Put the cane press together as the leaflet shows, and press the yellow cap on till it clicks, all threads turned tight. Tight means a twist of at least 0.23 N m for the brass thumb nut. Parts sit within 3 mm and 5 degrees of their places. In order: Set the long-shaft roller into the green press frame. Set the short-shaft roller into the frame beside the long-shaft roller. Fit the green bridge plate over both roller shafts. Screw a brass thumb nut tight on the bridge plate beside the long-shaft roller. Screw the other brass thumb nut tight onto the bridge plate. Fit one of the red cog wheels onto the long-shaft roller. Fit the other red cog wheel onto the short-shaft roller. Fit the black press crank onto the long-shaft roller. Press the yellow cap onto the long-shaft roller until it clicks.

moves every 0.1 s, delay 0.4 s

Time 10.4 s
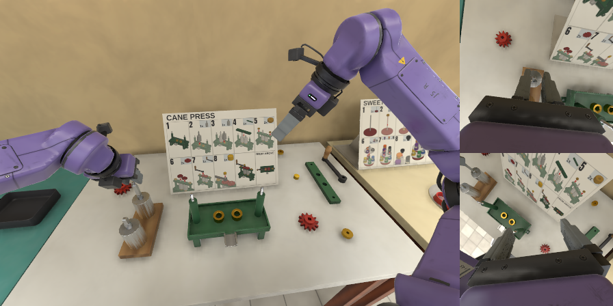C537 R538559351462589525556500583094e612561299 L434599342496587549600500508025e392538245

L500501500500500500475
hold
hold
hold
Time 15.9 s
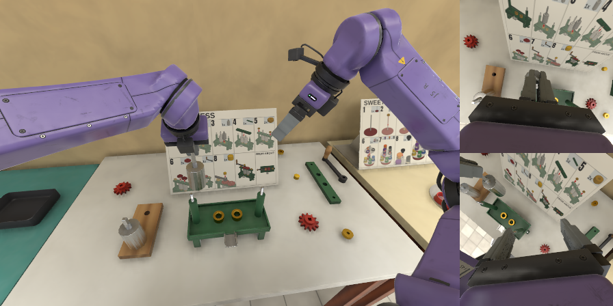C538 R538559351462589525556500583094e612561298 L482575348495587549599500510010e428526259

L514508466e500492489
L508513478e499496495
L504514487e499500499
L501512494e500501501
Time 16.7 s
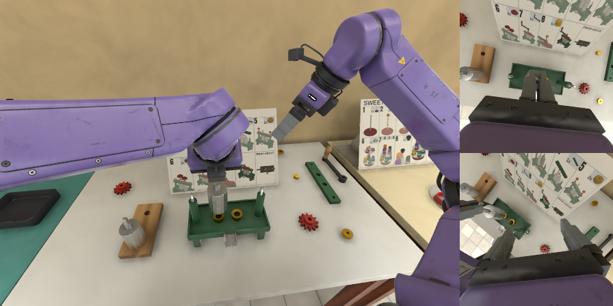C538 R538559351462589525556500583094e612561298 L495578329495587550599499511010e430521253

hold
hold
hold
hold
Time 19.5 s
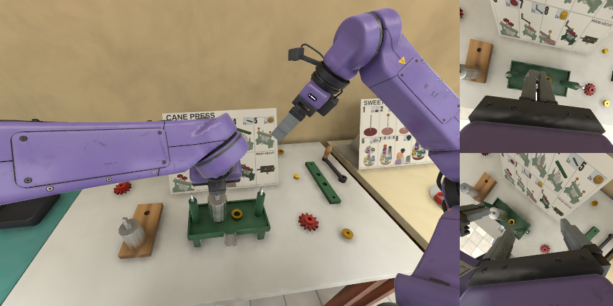C538 R538559351462589525556500583094e612561298 L494586329494587549599500512010e429523255

R503504505 L500501499500500500512
R508510513 L500499499
R515520525500501500500 L500490499
R520527536500502500500 L500479499
R524532543500503500500 L498464497499501501500
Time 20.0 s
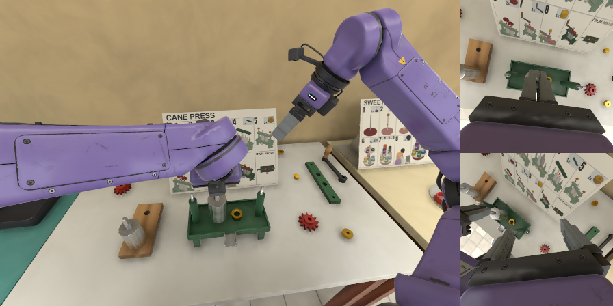C538 R538559352462589525556500583094e612561298 L494586329494587550599500512014e429523255

R526532545500504500500 L492456493
R524528541501504500500 L476469488499501500500
R521524535501504499500 L459491484498501500506
R516518527 L443509483e451503475
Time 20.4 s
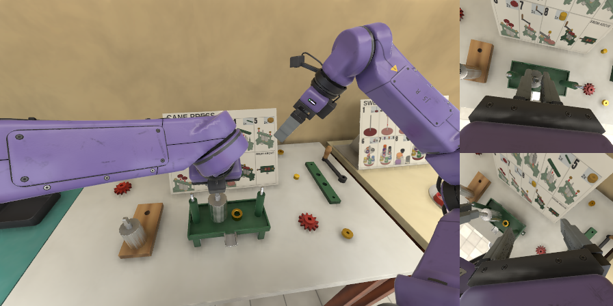C537 R543566361462589526557501582094e613564298 L494582329494587550599500512022e429522254

R510513519 L433517484498501500504e446507473
R506508511 L429517485498501500500
L428514486498501500504
L427512487498501500500
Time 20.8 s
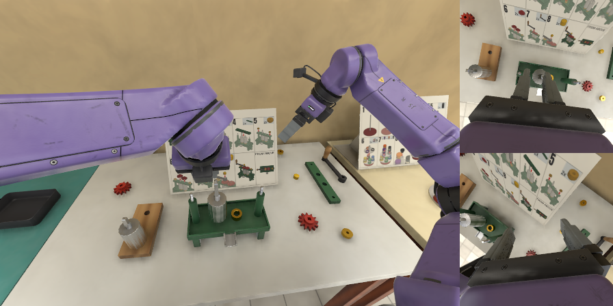C537 R549573371463589527560500580094e613566299 L487575326495587549599500511028e424520250

L427511489498501500505
L427512490498501500500
L429515491498501500504
L441520492
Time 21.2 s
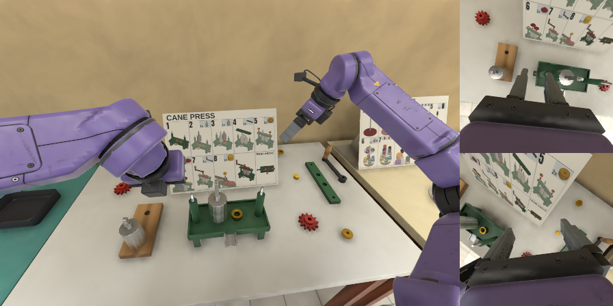C537 R551576375464589528561500579094e614567299 L464580321496588548600500510035e404525239

L456524494
L473526497499500501500
L486524499
L495520500
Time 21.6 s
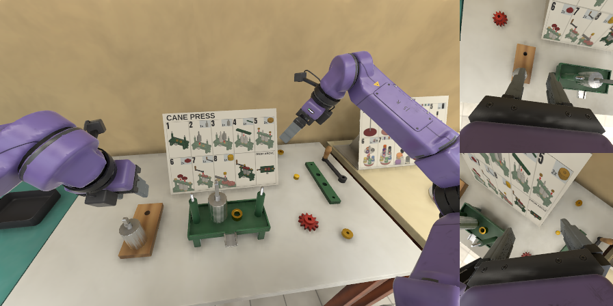C537 R551576375464589528561499579094e614567299 L443584319497589546600499508044e390532229

L498515500
L499511499
hold
L500503500
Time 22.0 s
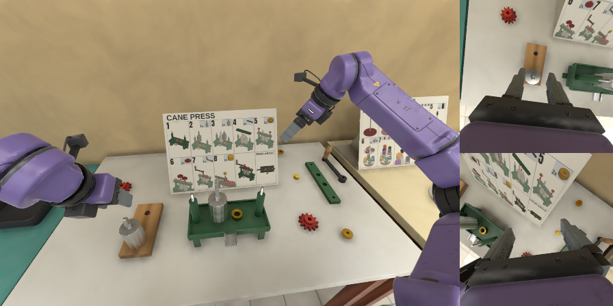C537 R551576375464589528561499579094e614567299 L436591318496589546600500508044e386537227

L500501500
hold
hold
hold
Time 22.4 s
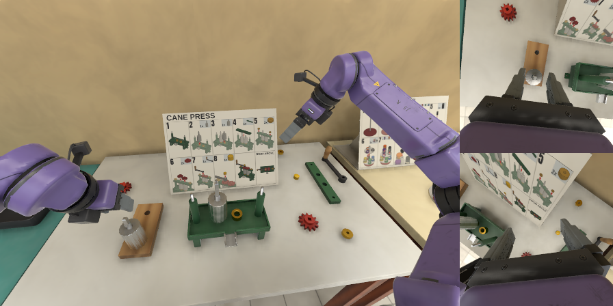C537 R551576375464589528561499579094e614567299 L436594318496589545600500508044e386537227

L500500500
hold
L500500501
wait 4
L500509500500500500491
L500518501500500500481
L500529501
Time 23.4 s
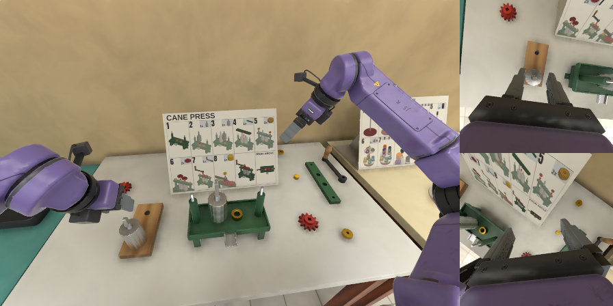C537 R551576375464589528561499579094e614567299 L436594318496589545600500508044e386537228

L500534501
L500531500
L501524499
L500515499
hold
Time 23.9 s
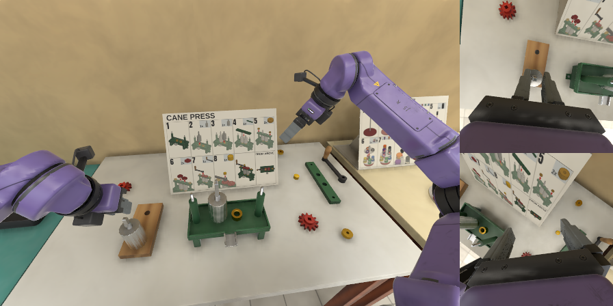C537 R551576375464589528561499579094e614567299 L436599318496589545600500508025e385539229

hold
L500501500500500499475
hold
hold
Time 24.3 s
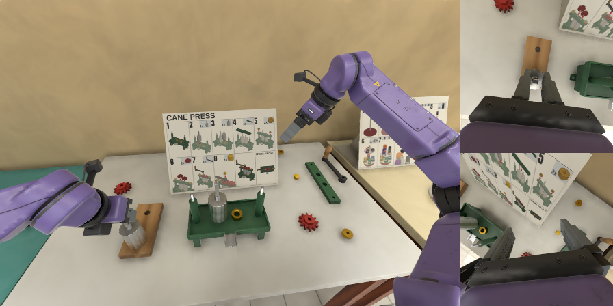C537 R551576375464589528561499579094e614567299 L436606318496589545600500508025e385540231

hold
hold
hold
L500495500
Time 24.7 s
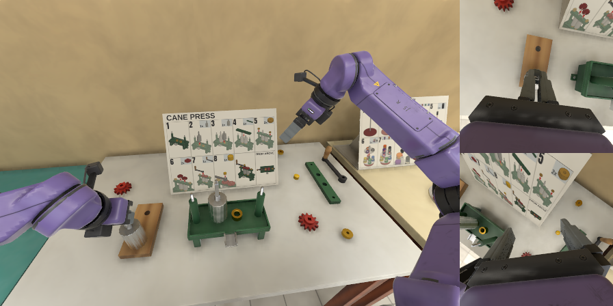C537 R551576375464589528561499579094e614567299 L436607318496589545600500508009e384540231

L500489500
L500480500
R500499499 L501470500500500500500
L505460499
L511450497
L522446495501501500500
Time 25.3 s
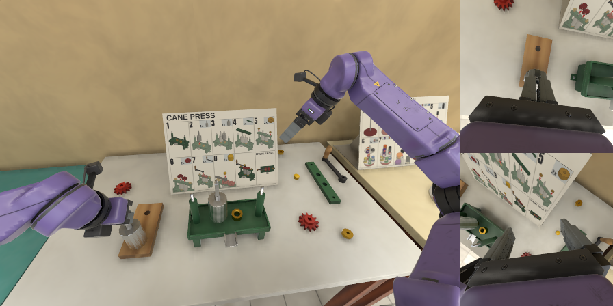C538 R551576375464589528561500579094e614567299 L436606318497589545600499508010e385540230

L535446493501503500500
L550448491501509500500
L561452490501516500500
L569455489501521500500
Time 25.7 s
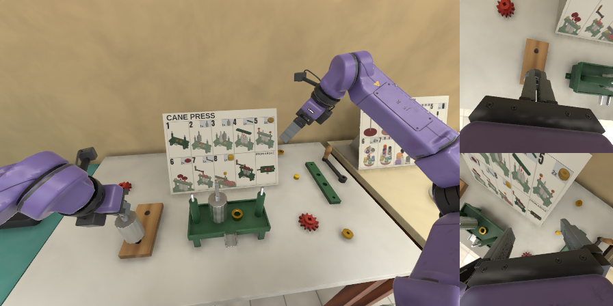C538 R551576375464589528561499579094e614567299 L438594318497590544600500508010e387536229

L573458490502524500500
L575461490502526500500
L576462490501526500500e532483521
L577464491501527500500e535484523
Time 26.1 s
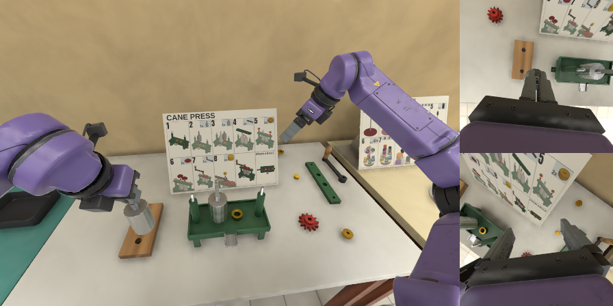C538 R551576375464589528561499579094e614567299 L454580315502590544600499496010e393530231

L577464493501526500500e539486525
L578464496501526500500e541488528
L578464498501526499500e545491530
L577464503501526499500e549493531
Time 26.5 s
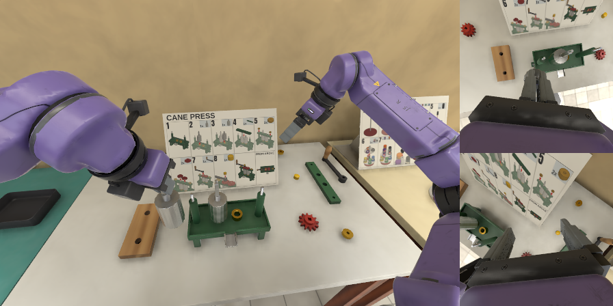C538 R551576375464589528561499579094e614567299 L473571313512590543596499474010e400526236

L574466509501526499500e552497532
L564473523501526499500e552505536
L549485536501526499500e546513539
L525508543501526499500e524523539
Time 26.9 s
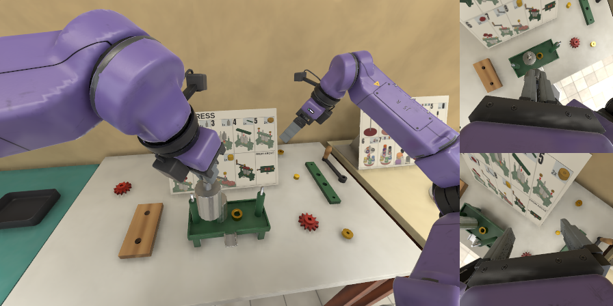C538 R551576375464589528561499579094e614567299 L499560312524590537584499446010e416522246

L501531542501526499500e501530536
L486552534501526499500e483535532
L481563523501525499500e475537528
L485562513500521500500e477533522
